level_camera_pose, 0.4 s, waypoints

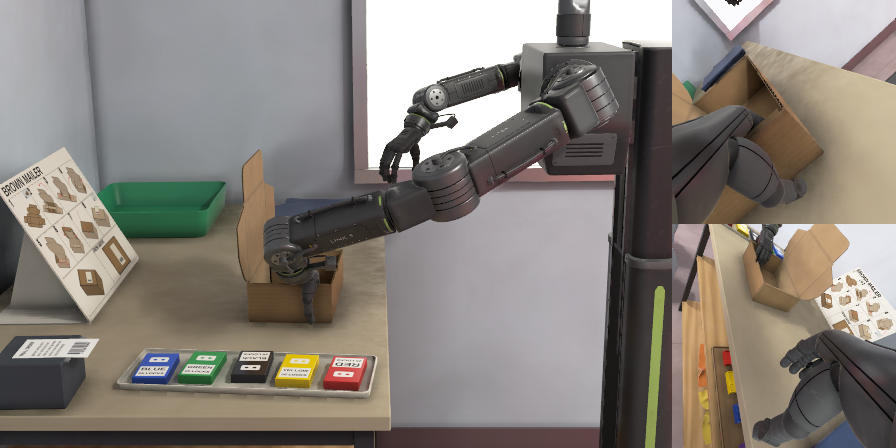R 150 464 2228, -4 100 -4, -73 -5 -68, 62, tips 13 2 104, 17 76 106, 3 77 105, -11 77 102, -23 78 90. L -55 606 1694, 9 99 6, -15 7 -99, 29, tips 13 -18 104, 17 -60 106, 3 -61 105, -11 -61 102, -23 -62 91. Base. Camera 1425, 0 25 97, 100 2 0
R537616807496600496427495432062t500500500i500500500m500500500r500500500l500500500 L486652673509599506485507401029t500500500i500500500m500500500r500500500l500500500 B500500500

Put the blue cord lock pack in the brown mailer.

R538616807496600496427495432062 L484634673502600508496508400061t499516500i500484500m500484500r500484500l501487500
